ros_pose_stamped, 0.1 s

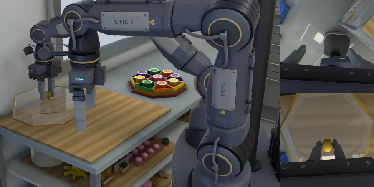R 619 -280 96, 0 0 -100, -50 -87 0, 29. L 386 199 265, 0 0 -100, 0 -100 0, 110. Base. Camera 202 1103 705, 6 -92 -39, -100 -7 2
right_pose: {position: {x: 0.6189, y: -0.2803, z: 0.0955}, orientation: {x: 0.966, y: -0.260, z: -0.001, w: 0.000}}
right_gripper: {position: 0.0290}
left_pose: {position: {x: 0.3863, y: 0.1993, z: 0.2648}, orientation: {x: -1.000, y: 0.000, z: 0.001, w: 0.000}}
left_gripper: {position: 0.1100}
base: {forward: 0.0000, left: 0.0000, turn_left: 0.000}

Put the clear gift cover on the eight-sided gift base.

right_pose: {position: {x: 0.5811, y: -0.3075, z: 0.1229}, orientation: {x: 0.966, y: -0.260, z: -0.001, w: 0.000}}
right_gripper: {position: 0.0191}
left_pose: {position: {x: 0.3856, y: 0.1992, z: 0.2649}, orientation: {x: -1.000, y: 0.000, z: 0.000, w: 0.000}}
base: {forward: 0.0000, left: -0.0001, turn_left: 0.000}
